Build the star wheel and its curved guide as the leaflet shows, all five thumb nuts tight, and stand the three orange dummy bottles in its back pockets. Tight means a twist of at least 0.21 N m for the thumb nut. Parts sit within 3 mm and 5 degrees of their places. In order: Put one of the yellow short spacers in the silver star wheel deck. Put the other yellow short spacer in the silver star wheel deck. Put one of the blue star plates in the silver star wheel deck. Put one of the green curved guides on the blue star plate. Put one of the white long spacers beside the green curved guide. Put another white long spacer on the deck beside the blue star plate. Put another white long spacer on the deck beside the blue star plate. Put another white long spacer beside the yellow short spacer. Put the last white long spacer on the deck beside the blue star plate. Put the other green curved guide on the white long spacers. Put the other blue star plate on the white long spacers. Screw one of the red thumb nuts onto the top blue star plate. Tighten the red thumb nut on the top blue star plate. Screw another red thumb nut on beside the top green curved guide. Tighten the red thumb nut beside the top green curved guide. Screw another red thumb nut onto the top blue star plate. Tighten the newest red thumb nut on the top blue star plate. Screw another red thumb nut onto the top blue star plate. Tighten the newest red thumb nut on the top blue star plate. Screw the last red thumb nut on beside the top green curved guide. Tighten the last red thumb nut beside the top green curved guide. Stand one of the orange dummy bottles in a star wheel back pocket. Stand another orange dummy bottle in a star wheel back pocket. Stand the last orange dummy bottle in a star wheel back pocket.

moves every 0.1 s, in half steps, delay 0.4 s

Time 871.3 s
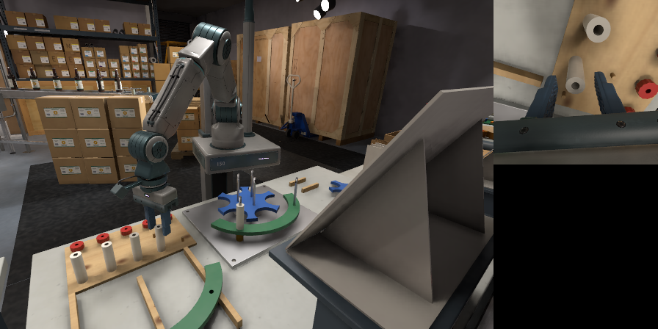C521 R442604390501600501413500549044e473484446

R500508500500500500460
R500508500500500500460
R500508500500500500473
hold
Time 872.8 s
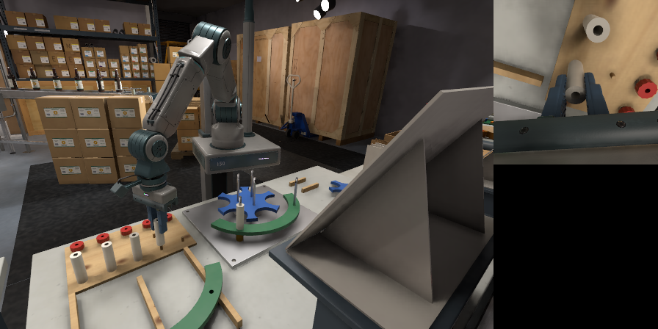C521 R442601390501600500413500549020e473483447

R587446587
R589450587
R591450588
R591452588
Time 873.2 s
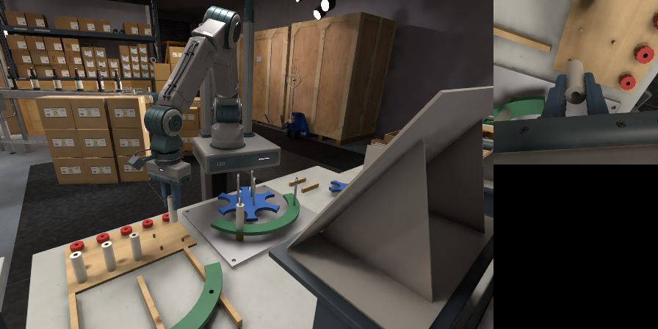C521 R452587399501600500413501549020e481470459

R591454588
R588464585
R583476581
R565500562
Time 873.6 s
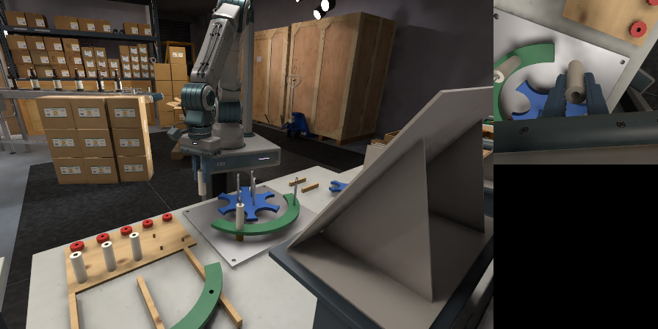C521 R470575417500600500413500549020e488457479

R544520540
R521526517
R507522505
R500514500
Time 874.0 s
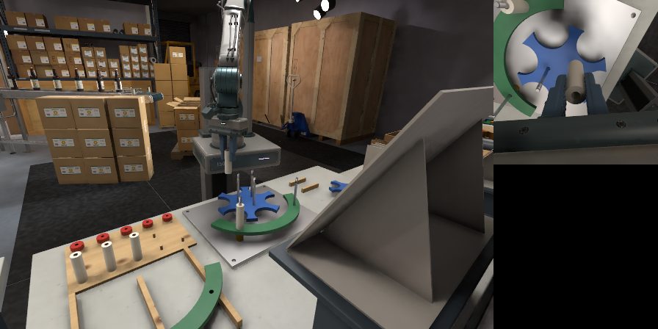C521 R487566434500600500413500549020e488449499

hold
hold
hold
R500510500
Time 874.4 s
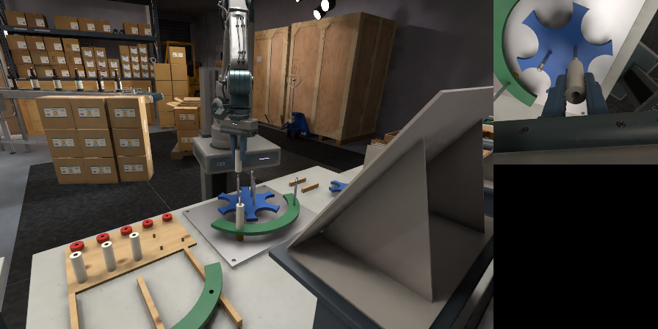C521 R493568439500600501413500549020e488448502

R500512500
R500516500
R500518500
R500520500
R500520500
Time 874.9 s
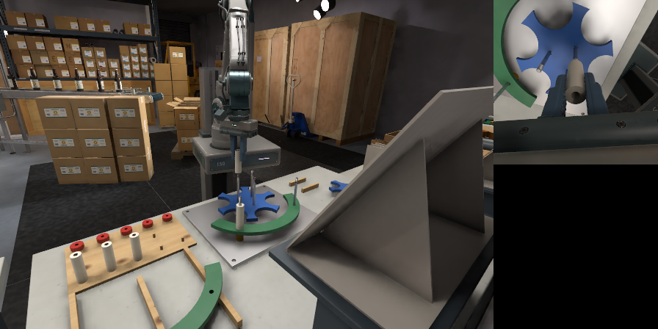C521 R493569439500600501413500549020e488449501

R500518500
R500518500
R500518500
R500520500
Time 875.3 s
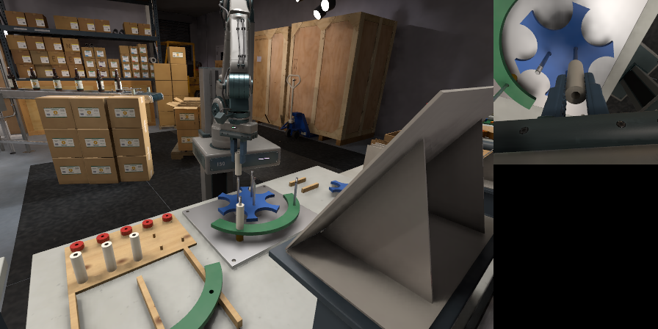C521 R493571439500600501413500549020e489449500

R500520500
R500518500
R500518500
R500518500
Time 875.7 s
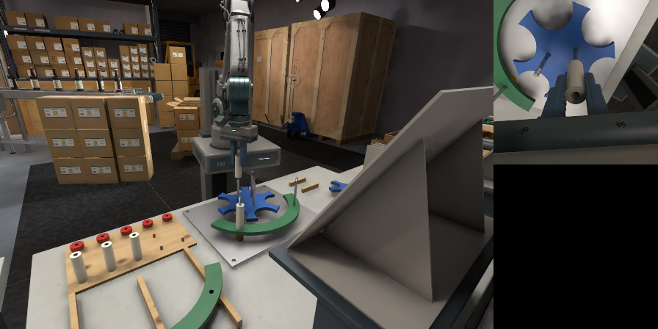C521 R493573439500600501413500549020e490450498

R500518500
R500502500
hold
hold
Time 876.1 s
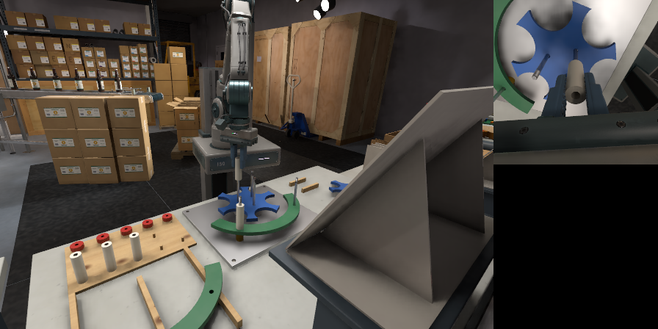C521 R493575439500600501413500549020e491450496

hold
hold
hold
hold
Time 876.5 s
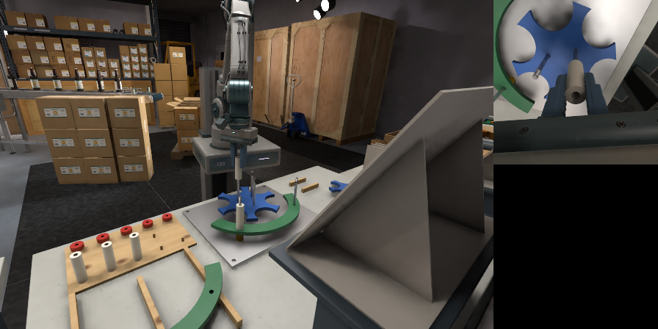C521 R493575439500600501413500549020e491450497

hold
R499508497
R499512497
R500514500
R500516500499500502500
R500514500
R500512500
hold
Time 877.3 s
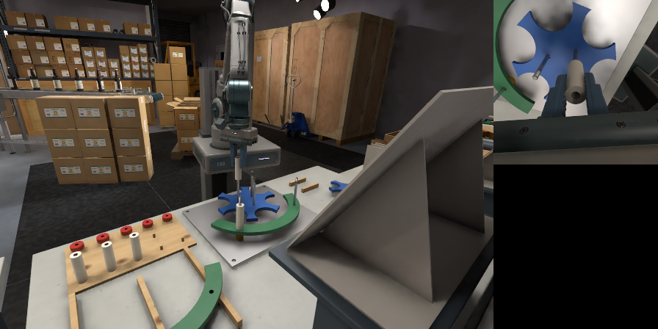C521 R493575439500600501413500549020e491450496

hold
R499520502
R499534502503500499500
R500554500
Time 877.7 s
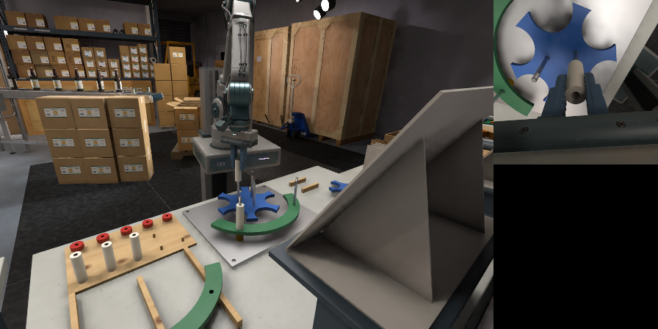C521 R493576439499600500413499549020e491451495

R500566500
R500574500
R500570500498500499500
R500558500
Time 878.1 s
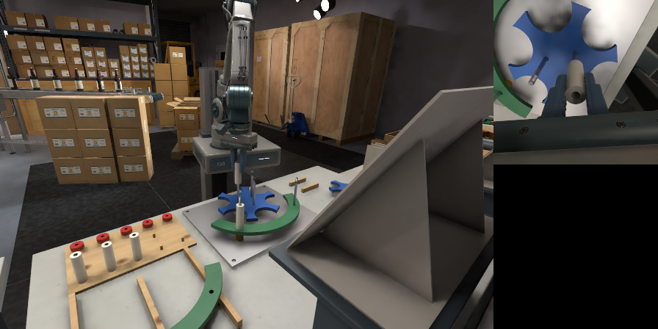C521 R493580439500600501413499549020e492451493

R499544502
R499528502
hold
hold
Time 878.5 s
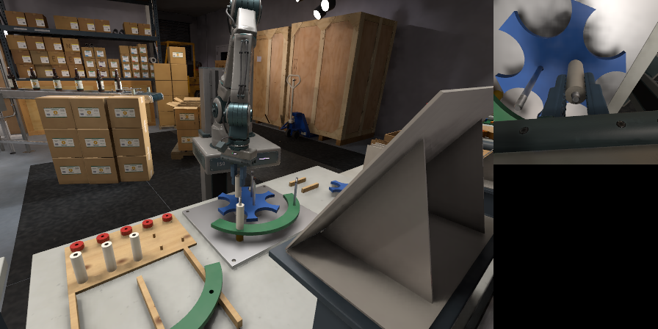C521 R493592439500600501413499549020e496456482

R500508500500500500518
hold
hold
hold
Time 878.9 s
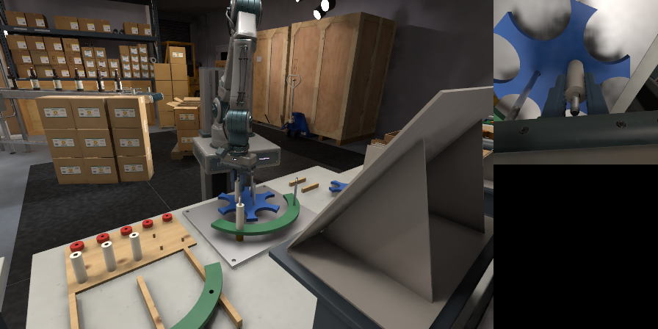C521 R493596439500600501413500549020e496459478

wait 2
R500498500
R500484500
R500462500
R498446499500500500506
R486434487
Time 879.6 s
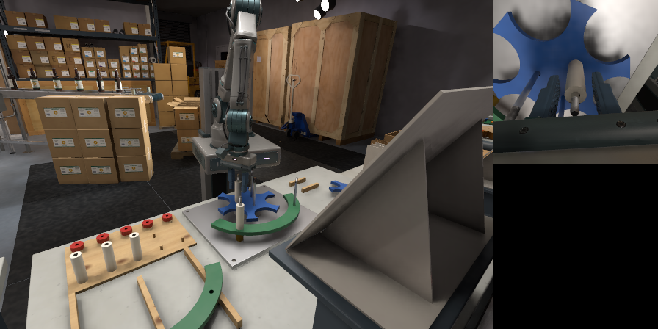C521 R493596439500600501413500549038e496459478

R469434472
R442448447
R420466427
R407486413
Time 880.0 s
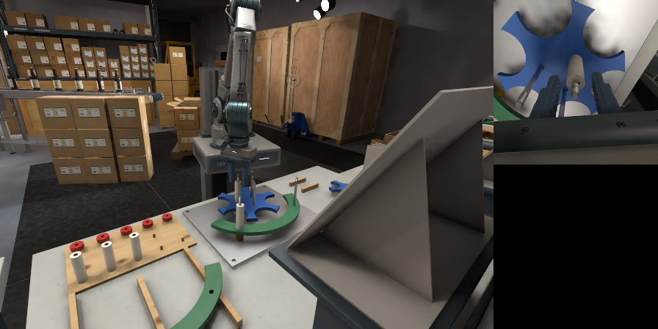C521 R493588439500600501413500549038e495455485

R402500409
R402508409
R402512409
R402512409
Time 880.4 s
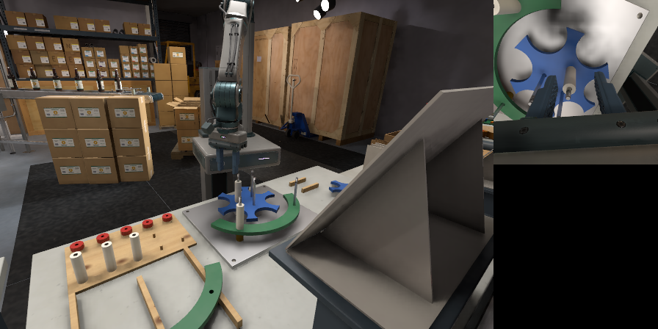C521 R483575430500600501413500549044e490453489

R402514409
R404518409
R405526412
R409546416
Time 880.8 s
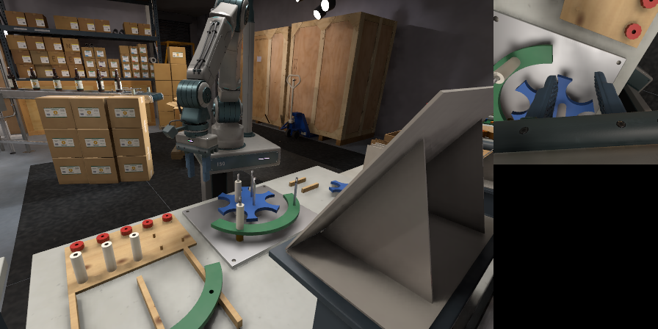C521 R463575412501600501413500549044e485459474

R420564423
R440582442
R464588463
R484574482
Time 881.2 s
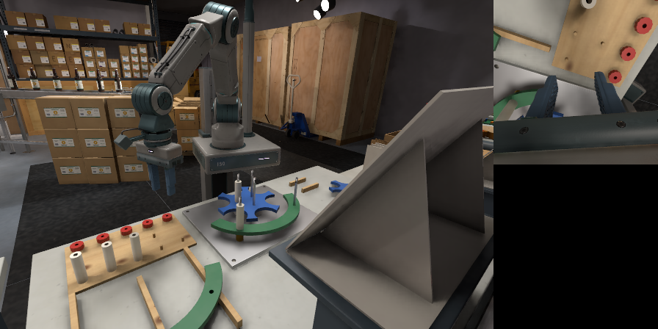C521 R443577393501600501413500549044e476470458

R496550494
R500528500
hold
hold
